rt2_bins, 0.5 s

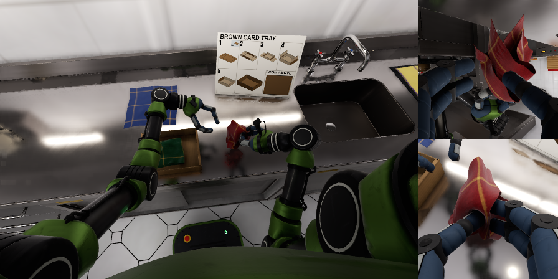R 448 -206 182, 71 23 -67, 42 -89 14, 1, tips 0 -11 145, 12 8 146, -12 6 146. L 528 -89 144, -64 -65 -42, 66 -74 13, 30, tips 0 24 145, 12 -23 146, -12 -23 146. Base. Camera 98 -10 813, 48 -7 -88, -15 -99 0

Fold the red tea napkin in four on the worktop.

0 128 128 128 128 128 128 255 128 128 128 128 128 128 128 128 128 102 123 118 125 127 128 199 128 130 128 128 127 128 128 127 128 128 128 128
